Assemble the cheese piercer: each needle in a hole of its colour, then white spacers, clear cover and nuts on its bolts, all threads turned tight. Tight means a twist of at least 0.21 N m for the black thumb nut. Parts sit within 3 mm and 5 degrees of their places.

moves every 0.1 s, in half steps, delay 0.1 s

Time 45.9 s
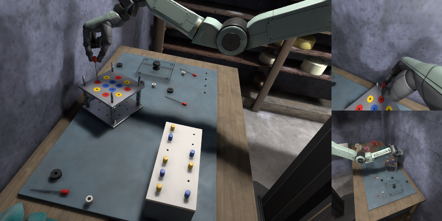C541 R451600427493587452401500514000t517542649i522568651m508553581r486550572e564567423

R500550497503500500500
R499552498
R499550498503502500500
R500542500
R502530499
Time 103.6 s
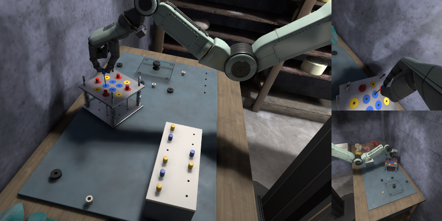C541 R459605420493600498400493494000t520542648i522569650m508554576r486551568e571581409

hold
hold
hold
R503518500500500503500
R504536502498500504500
R505546504496500505500
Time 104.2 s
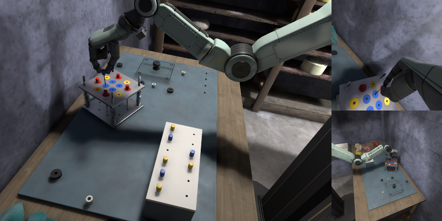C541 R459607420492600498400492494000t520542648i522569650m508554576r486551568e572582409

R504544502498500507500
R503538500
R500526500
hold
R500504500
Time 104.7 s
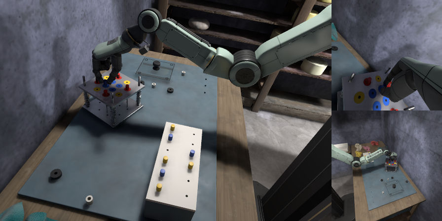C541 R459617420489599497401489494000t520542648i522569650m508554576r486551568e576586409

hold
hold
Rt501508498i501493498
Rt500503499i500498499
Rt500499500i500501500
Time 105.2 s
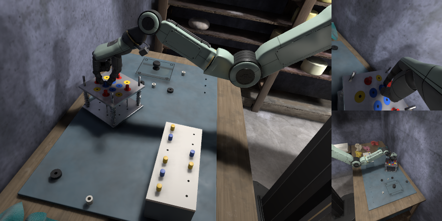C541 R460618420489599497401489494000t520542649i522569650m508554576r486551568e576587409

hold
Rt500499500i500501500
hold
Rt500497500i499503500
Rt500496500i499504500
Rt500497500m500500502r500499502
